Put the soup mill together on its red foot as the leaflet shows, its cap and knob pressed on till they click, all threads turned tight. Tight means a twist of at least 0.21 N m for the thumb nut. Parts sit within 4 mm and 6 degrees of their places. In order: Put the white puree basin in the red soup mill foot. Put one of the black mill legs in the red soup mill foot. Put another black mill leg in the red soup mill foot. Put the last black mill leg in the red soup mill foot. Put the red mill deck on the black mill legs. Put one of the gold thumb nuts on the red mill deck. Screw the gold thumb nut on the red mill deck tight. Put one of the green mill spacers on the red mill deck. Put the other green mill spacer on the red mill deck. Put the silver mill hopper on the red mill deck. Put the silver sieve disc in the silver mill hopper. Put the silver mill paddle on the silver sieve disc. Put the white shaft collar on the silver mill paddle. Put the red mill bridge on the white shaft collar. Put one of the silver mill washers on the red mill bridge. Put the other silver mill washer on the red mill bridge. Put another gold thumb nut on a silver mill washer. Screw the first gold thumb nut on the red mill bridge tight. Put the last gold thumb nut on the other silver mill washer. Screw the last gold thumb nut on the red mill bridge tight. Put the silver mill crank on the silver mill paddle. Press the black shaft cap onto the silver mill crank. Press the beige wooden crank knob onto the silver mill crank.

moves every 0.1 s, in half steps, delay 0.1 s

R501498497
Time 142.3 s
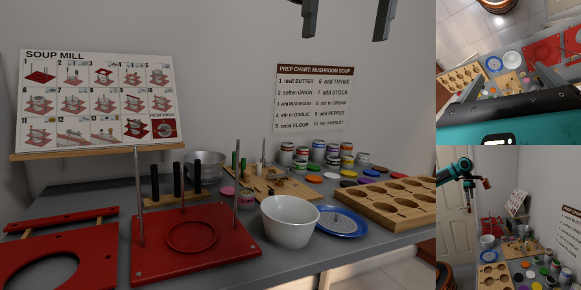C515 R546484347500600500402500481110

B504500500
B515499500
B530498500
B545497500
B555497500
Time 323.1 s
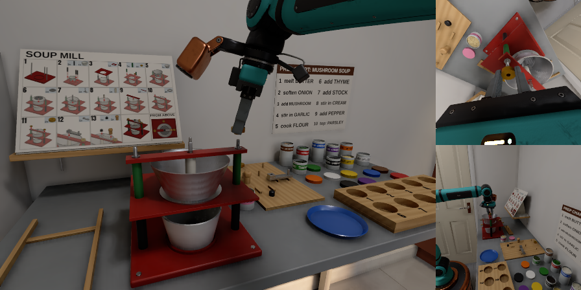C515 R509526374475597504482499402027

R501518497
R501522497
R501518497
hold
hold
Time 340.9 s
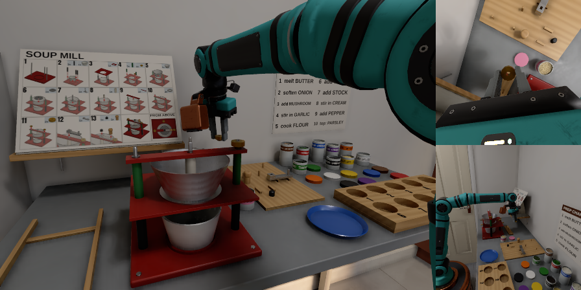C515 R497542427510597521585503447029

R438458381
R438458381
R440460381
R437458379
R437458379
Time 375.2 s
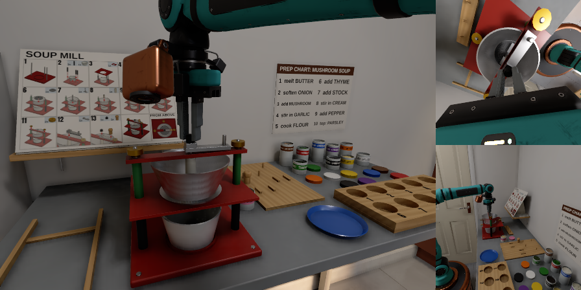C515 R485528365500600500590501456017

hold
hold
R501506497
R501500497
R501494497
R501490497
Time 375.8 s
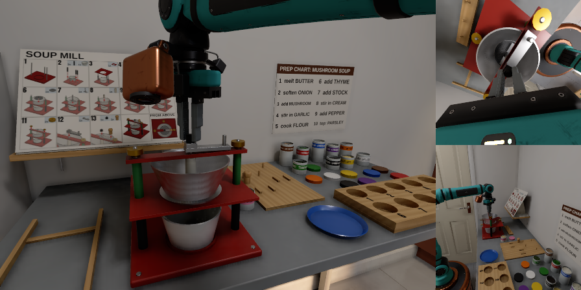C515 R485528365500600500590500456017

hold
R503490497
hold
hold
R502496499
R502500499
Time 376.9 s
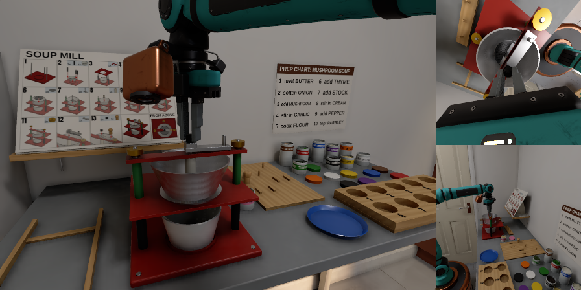C515 R485528365500600500590500456025

hold
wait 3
R503470503
R508448512500498500500
R526456542500496500500
R542488573500494500500
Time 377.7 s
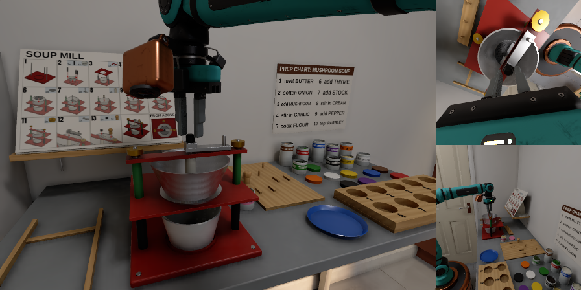C515 R486523366500600500590500457027

R554522598500494500500
R558538606500492500512
R560544607502492499500
R560546607502492499500
R560546607502492499500
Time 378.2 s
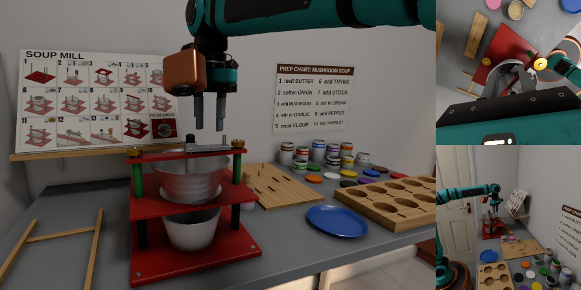C515 R496528387499600499592500462039

R559548607502492499500
R559548607501492497500
R560548607501492497500
R560546607502492499500
R560546607502492499500
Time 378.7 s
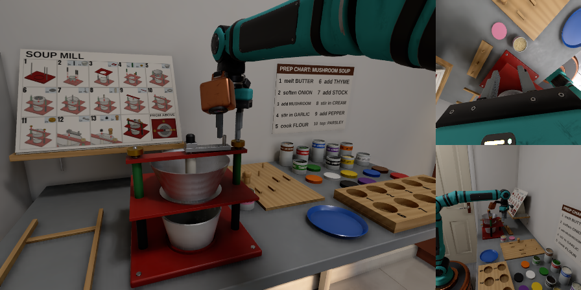C515 R507538408500600499594500467039

R558546606502492499500
R558552606
R554562598500494500500
R549574590502494499500
R538588568502494499500
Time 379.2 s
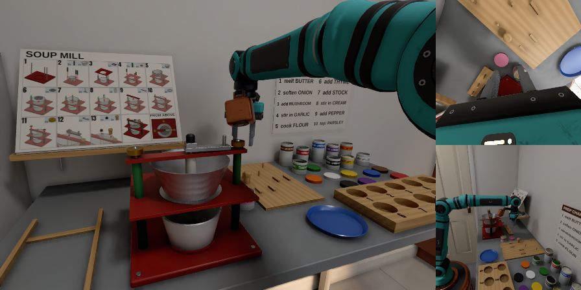C515 R520551433499600499596500473039

R527596546
R516588524
R507570510
R501540502
hold
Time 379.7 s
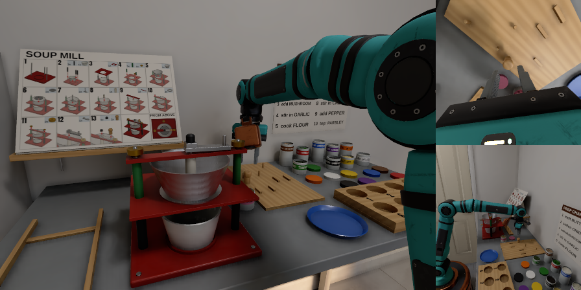C515 R525569441500600500597500475039

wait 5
R499498498
hold
hold
R499520498
R501542497
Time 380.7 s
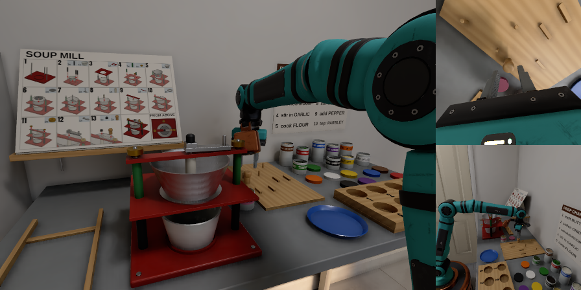C515 R525571441500600500597500475039

R501550497
R501538497
R501518497500498500500
hold
R500500500
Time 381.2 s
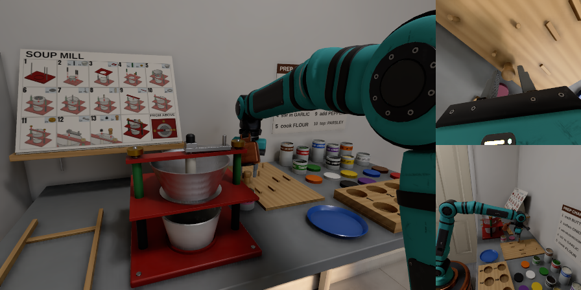C515 R525579441500600500597500475039

R500498500500500500461
hold
hold
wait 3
R501466496
R500432492
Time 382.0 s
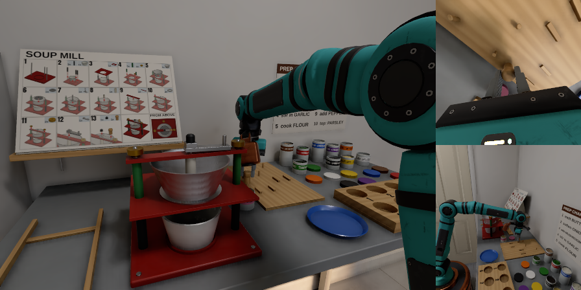C515 R525579442500600500597500475026

R493396479
R488382462
R480382441
R476388422
R471402406
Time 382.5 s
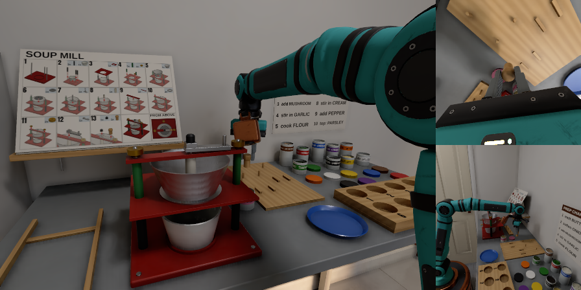C515 R522558435500600500597500475026

R467412395
R464418392
R464420390
R464420390
R466420389
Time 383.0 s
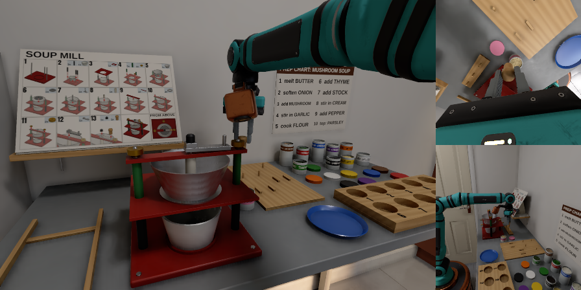C515 R515539413500600500597500475026

R466420389
R466420389
R466420389
R466420389
R464422392
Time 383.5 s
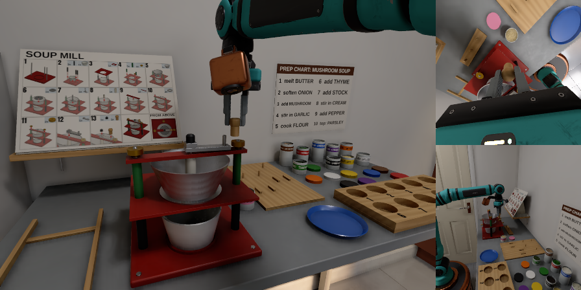C515 R508522389500600500597500475026

R467432399
R476466422
R483502447
R492518473
hold
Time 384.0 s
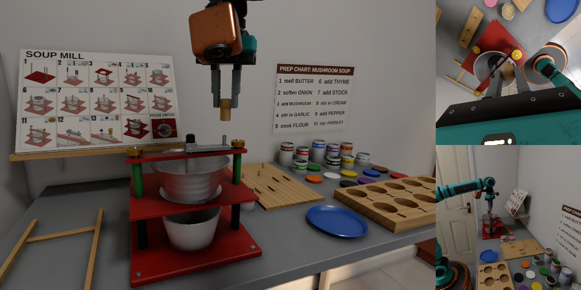C515 R502513372500600500597500475026

R501502496
hold
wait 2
R505512496499500504500
R508524498498500507500
R508528498498500507500
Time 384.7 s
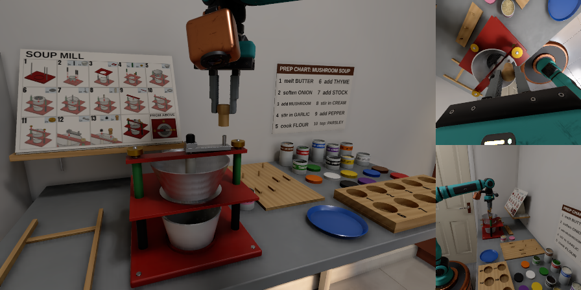C515 R502516371499600499597501476026

R506522498
R501516497
R501512497
hold
hold
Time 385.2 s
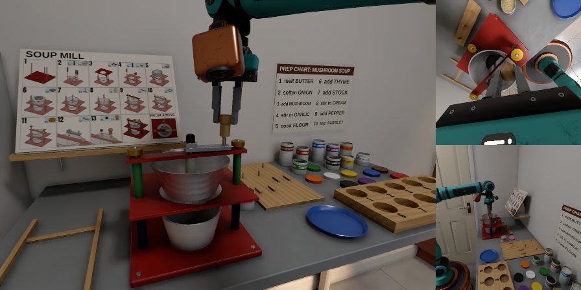C515 R503521371497600499597503475026

hold
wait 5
R501510497
R501524497
R501530497
R501524497
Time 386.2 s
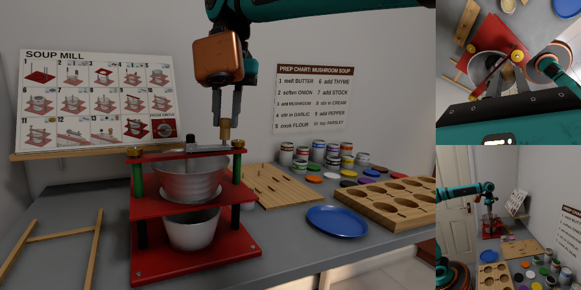C515 R503524371497600499597503475026

R501520497
R501518497
hold
hold
hold
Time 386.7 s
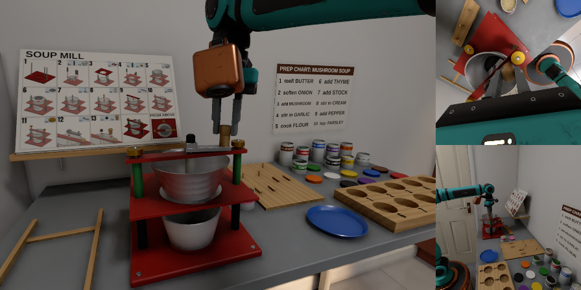C515 R503527371496600499597503476027

hold
R501504497
R501496497
R502490499
R502484499
R501482497
R503486497501500502500
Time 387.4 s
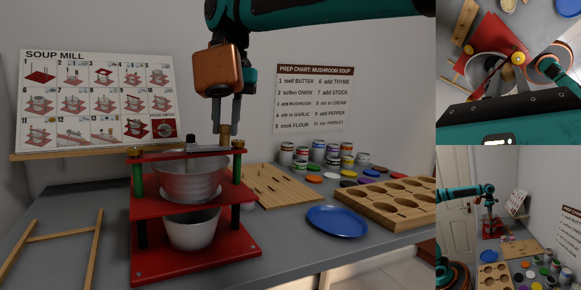C515 R502526371497600498597502476026

hold
hold
R504498499
R502504499
R502506499
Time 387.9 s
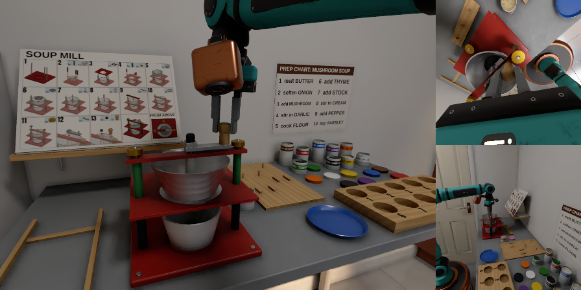C515 R502526371496600498597503476026

hold
hold
hold
R502500499499500498512
hold
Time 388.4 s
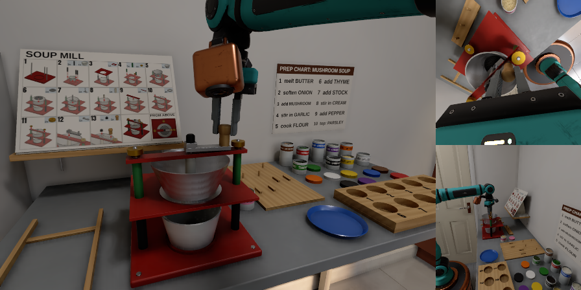C515 R502526371496600498597504476038

hold
hold
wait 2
R501464497
R501430497
R501396497
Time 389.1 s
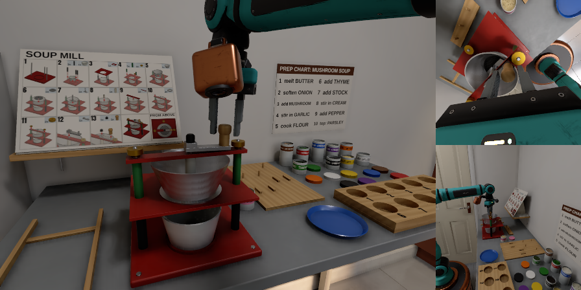C515 R502524371497600498597503476038

R501386497
R501394497
R501416497
R501448497
hold
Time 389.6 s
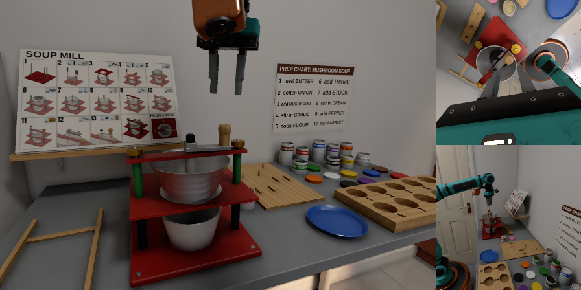C515 R502504371497600498597503476038

hold
hold
hold
hold
hold
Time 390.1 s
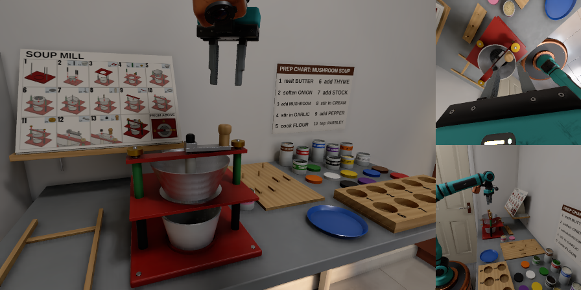C515 R502502371497600498597503476038

hold
hold
hold
hold
hold
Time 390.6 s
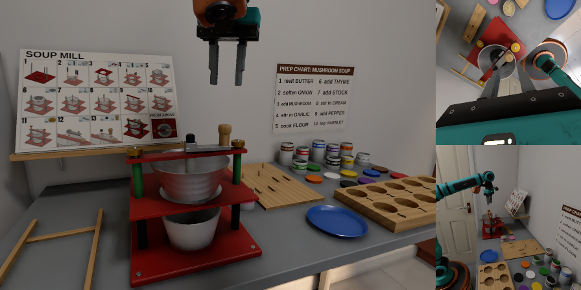C515 R502502371497600498597503476038

done
